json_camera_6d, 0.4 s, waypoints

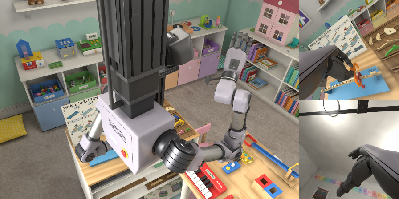R 357 -222 1031, 39 -61 69, 2 -75 -67, 96, tips 15 -12 123, 26 105 124, 5 106 125, -16 106 122, -40 102 103. L -163 204 1632, -2 74 67, 59 55 -59, 2, tips 16 -35 124, 21 -58 125, 5 -45 63, -12 -43 56, -28 -40 51. Base. Camera 1388, 2 -77 -64
{"right": {"position": [0.357, -0.222, 1.031], "rotation": [-0.921, -0.270, 0.280, 0.017, -0.746, -0.666], "gripper": 0.096, "thumb": [0.015, -0.012, 0.123], "index": [0.026, 0.105, 0.124], "middle": [0.005, 0.106, 0.125], "ring": [-0.016, 0.106, 0.122], "little": [-0.040, 0.102, 0.103]}, "left": {"position": [-0.163, 0.204, 1.632], "rotation": [0.807, -0.384, 0.449, 0.590, 0.547, -0.594], "gripper": 0.002, "thumb": [0.016, -0.035, 0.124], "index": [0.021, -0.058, 0.125], "middle": [0.005, -0.045, 0.063], "ring": [-0.012, -0.043, 0.056], "little": [-0.028, -0.040, 0.051]}, "base": [0.000, 0.000, 0.000]}

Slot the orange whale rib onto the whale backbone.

{"right": {"position": [0.357, -0.222, 1.031], "rotation": [-0.921, -0.271, 0.280, 0.017, -0.746, -0.666], "gripper": 0.096, "thumb": [0.015, -0.012, 0.123], "index": [0.026, 0.105, 0.124], "middle": [0.005, 0.106, 0.125], "ring": [-0.016, 0.106, 0.122], "little": [-0.040, 0.102, 0.103]}, "left": {"position": [-0.195, 0.232, 1.629], "rotation": [0.754, -0.413, 0.511, 0.656, 0.521, -0.546], "gripper": 0.000, "thumb": [0.018, -0.046, 0.121], "index": [0.020, -0.049, 0.121], "middle": [0.005, -0.045, 0.063], "ring": [-0.012, -0.042, 0.056], "little": [-0.027, -0.040, 0.051]}, "base": [0.000, 0.000, 0.000]}
